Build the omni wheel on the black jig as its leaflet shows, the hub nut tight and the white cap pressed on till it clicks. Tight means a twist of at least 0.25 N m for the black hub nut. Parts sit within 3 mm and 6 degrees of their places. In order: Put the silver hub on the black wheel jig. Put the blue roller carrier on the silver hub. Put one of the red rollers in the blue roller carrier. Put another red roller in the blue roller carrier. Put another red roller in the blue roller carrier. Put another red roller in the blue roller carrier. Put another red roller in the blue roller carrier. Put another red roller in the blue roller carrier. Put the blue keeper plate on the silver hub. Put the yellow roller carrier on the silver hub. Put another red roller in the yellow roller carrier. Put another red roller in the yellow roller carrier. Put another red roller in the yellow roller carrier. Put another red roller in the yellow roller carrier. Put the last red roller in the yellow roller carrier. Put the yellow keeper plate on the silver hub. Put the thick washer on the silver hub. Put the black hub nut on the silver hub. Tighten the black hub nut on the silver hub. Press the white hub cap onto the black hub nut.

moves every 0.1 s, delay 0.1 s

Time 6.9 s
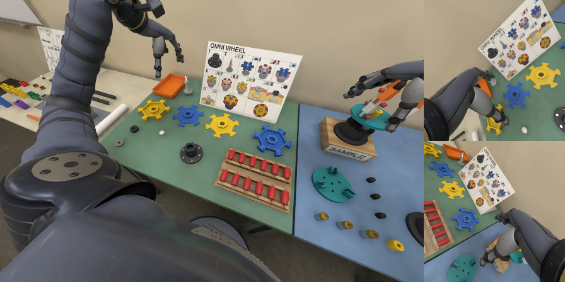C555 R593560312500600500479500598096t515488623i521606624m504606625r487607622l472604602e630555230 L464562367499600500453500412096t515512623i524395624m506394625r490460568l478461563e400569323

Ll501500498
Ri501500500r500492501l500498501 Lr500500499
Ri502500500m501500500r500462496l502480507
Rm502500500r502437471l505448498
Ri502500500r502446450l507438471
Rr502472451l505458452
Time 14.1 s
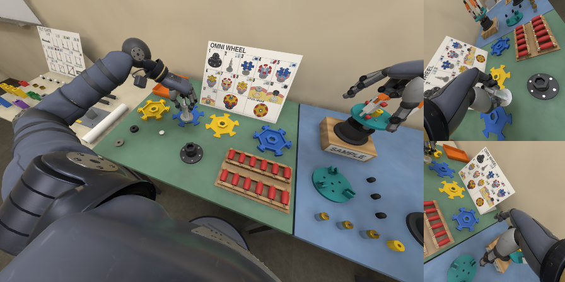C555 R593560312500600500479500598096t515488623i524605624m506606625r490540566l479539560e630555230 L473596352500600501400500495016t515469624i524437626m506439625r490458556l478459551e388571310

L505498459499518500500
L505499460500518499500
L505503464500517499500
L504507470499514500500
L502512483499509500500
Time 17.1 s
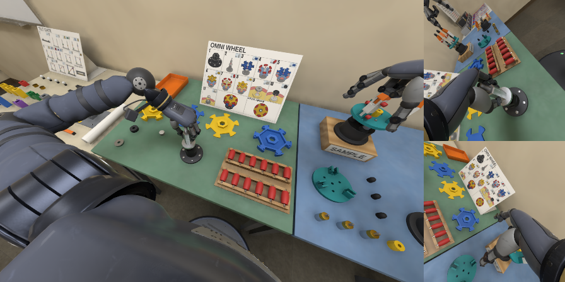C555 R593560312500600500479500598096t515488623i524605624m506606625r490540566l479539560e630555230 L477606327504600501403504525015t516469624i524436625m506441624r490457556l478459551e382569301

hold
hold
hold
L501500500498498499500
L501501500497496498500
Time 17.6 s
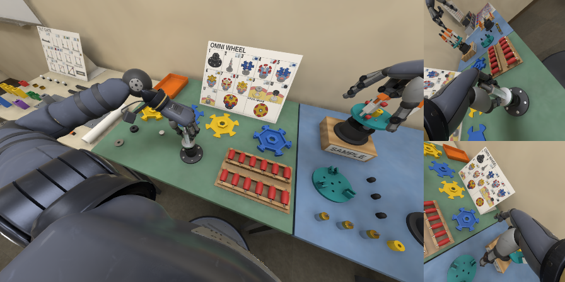C555 R593560312500600500479500598096t515488623i524605624m506606625r490540566l479539560e630555230 L476605327506600501403506523015t515469624i524436626m506441625r490457556l478459551e381573299

L500501500498497498500
hold
hold
hold
L500503499
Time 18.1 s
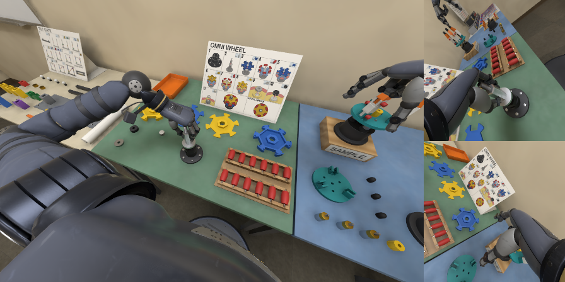C555 R593560312500600500479500598096t515488623i524605624m506606625r490540566l479539560e630555230 L477606327509600499402509519015t515469624i524436626m506441625r490457556l478459551e382575298

L500506499500499500500
L500508499
L500509500t504482493i497515494
L500510500
L500508500
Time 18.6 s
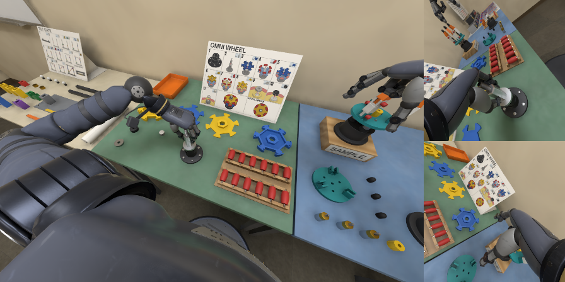C555 R593560312500600500479500598096t515488623i524605624m506606625r490540566l479539560e630555230 L477610327509600499402509518015t515469624i524437626m506441625r490457556l478459551e382577297

L500505500
hold
hold
Lt503486496i499512496m500502499
L499499500t501495499i500504499m500501500
Lt500501500i500499500m500499500
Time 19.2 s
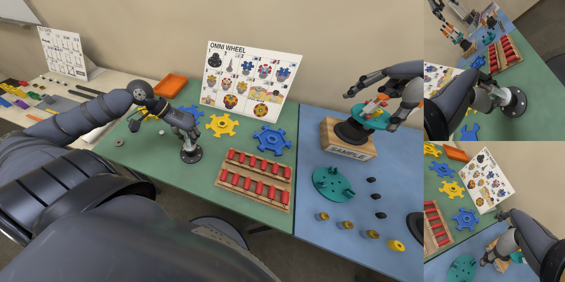C555 R593560312500600500479500598096t515488623i524605624m506606625r490540566l479539560e630555230 L477612327509600499402509518015t515469623i524436626m506440625r490457556l478459551e382578296

L500498499t500502500i499498500m500498500
L500489499t500503500i499497500m500497500
L500477500t500504500i499496500m500496500
L500465500t500512501i500488500m500484500r500502504l500500503e498483508
L500458501t500513501i500488500m500483500r500501504l500501503e499476511
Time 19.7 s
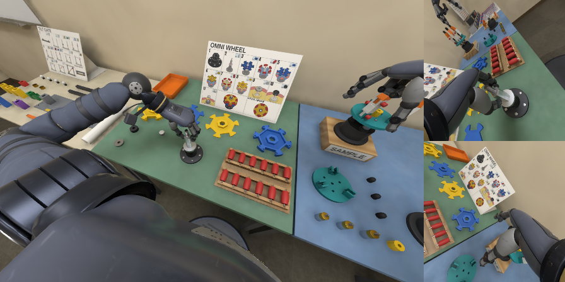C555 R593560312500600500479500598096t515488623i524605624m506606625r490540566l479539560e630555230 L477605327509600499402509518024t515473624i523431626m506436625r490457556l478459551e382576297

L501456505m500487500r500502507l501502506e500465514
L501458511500500502500e499445514
L501465520500501503500t500502500i501500500r500500504l500500503e501421510
L501471528500500504500r500500502l500500502e509416507
L501477530500500504500r500500502l500500502e516434507
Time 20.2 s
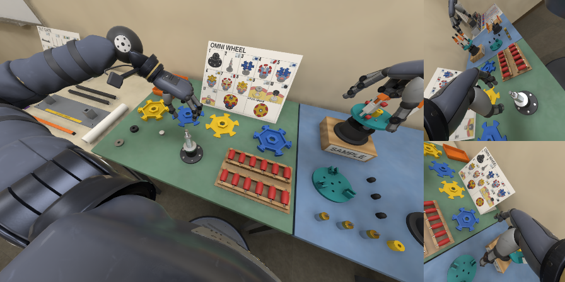C555 R593560312500600500479500598096t515488623i524605624m506606625r490540566l479539560e630555230 L476583334505600499402505518049t515485624i524421626m506421625r490459564l478460557e382550304

L502483528501500503500
L501489523501500502500r500500502
L500495517
L499498509
hold
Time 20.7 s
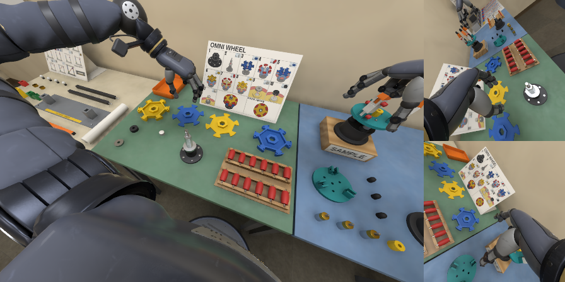C555 R593560312500600500479500598096t515488623i524605624m506606625r490540566l479539560e630555230 L477576346500600500402501518049t515485624i524421626m506421625r490460566l478461559e389527308

hold
hold
L500500500500500501500
R500497500e500497501 L500498500e501495500
R500492500e500492501 L500493500e500492500
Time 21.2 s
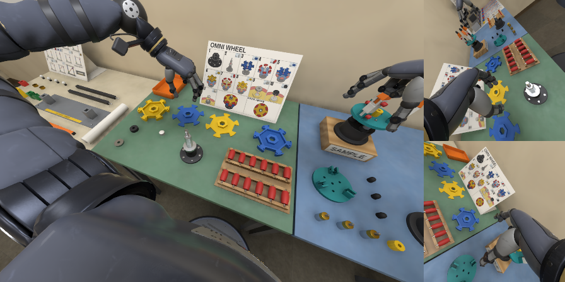C555 R593560312500600500479500598096t515488623i524605624m506606625r490540566l479539560e630555230 L477576346500600500402500518049t515485624i524421626m506421625r490459566l478460559e390526308

R500487500e500487500 L500487499e499487500
R500482499e500482500 L500482499e499482500
R500478499e500478501 L500478500e500479500
R500474500e499476502 L500474500e500478499
R500476500e499478502 L500475500e500479499
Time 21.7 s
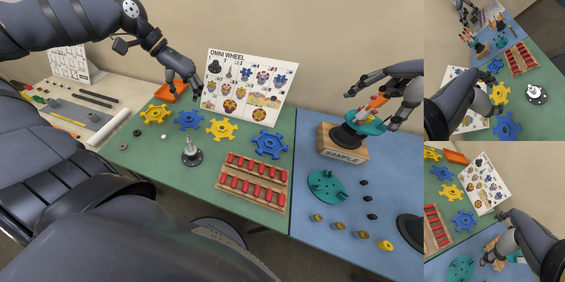C555 R593559312500600500479500598096t515488623i524605624m506606625r490540566l479539560e630556230 L477575346500600500402500518049t515485624i524421626m506421625r490459566l478460559e390527308

R500479500e500480501 L500479500e500480499
R500482500e500482500 L500482500e500482500
R500483500e500482500 L500483500e499482500
R500481500e500481500 L500481500e499481500
R500479499e500479500 L500480500e500480500
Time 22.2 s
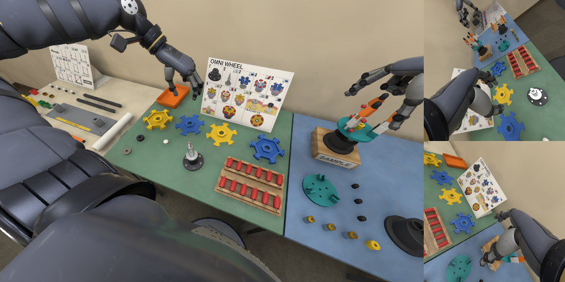C555 R593558312500600500479500598096t515488623i524605624m506606625r490540566l479539560e630556231 L477574346500600500402500518049t515485624i524421626m506421625r490459566l478460559e390527308

R500480499e500480500 L500481500e500480500
R500481500e500480500 L500480500e500480500
R500480500e500480500 L500480500e500480500
R500480500e500480500 L500480500e500480499
R500482500e500482500 L500482499e499482500
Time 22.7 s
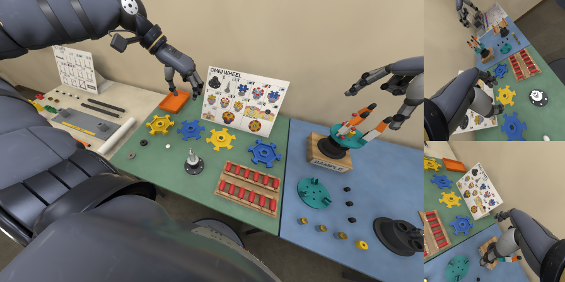C555 R593558312500600500479500598096t515488623i524605624m506606625r490540566l479539560e630555230 L477574346500600500402500518049t515485624i524421626m506421625r490459566l478460559e390527308

R500482500e500481500 L500482499e499481500
R500480500e500479500 L500480500e500479500
R500480499e500480500 L500480500e500480500
R500480499e500481500 L500480500e500481500
R500483500e500482500 L500483500e500482500
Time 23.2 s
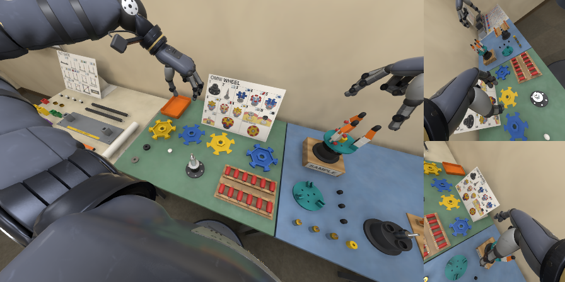C555 R593558312500600500479500598096t515488623i524605624m506606625r490540566l479539560e630555230 L477574346500600500402500518049t515485624i524421626m506421625r490459566l478460559e390527308

R500488500e500484498 L500487500e499484500
R500493500e500490498 L500493500e499490500
Le499497500
hold
hold
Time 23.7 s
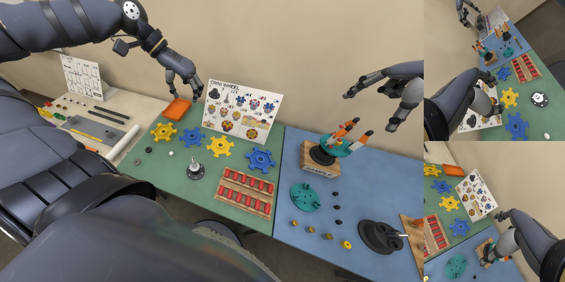C555 R593560312500600500479500598096t515488623i524605624m506606625r490540566l479539560e630555230 L477576346500600500402500518049t515485624i524421626m506421625r490459566l478460559e390526308

hold
hold
B499500503
R500500500 B496500512
B491500526
B486500540
